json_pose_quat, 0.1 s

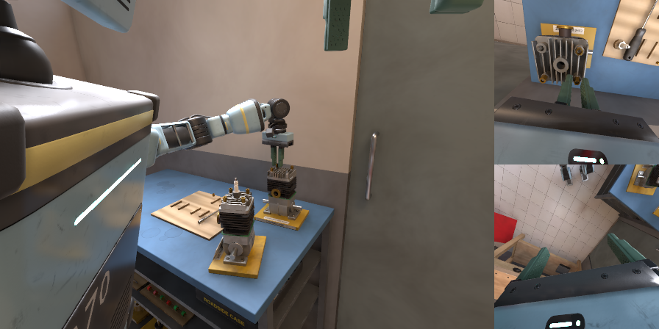R 358 -75 534, 0 0 -100, 0 100 0, 110. L 466 614 214, -1 1 -100, -69 73 1, 17. Base. Camera 236 -255 489, 12 95 -30, 99 -14 -4
{"right": {"position": [0.358, -0.075, 0.534], "rotation": [0.000, 0.000, -1.000, 0.000], "gripper": 0.110}, "left": {"position": [0.466, 0.614, 0.214], "rotation": [0.001, 0.370, -0.929, -0.006], "gripper": 0.017}, "base": [0.000, 0.000, 0.000]}

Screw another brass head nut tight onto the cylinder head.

{"right": {"position": [0.358, -0.075, 0.533]}, "left": {"rotation": [0.003, 0.576, -0.817, -0.005]}}
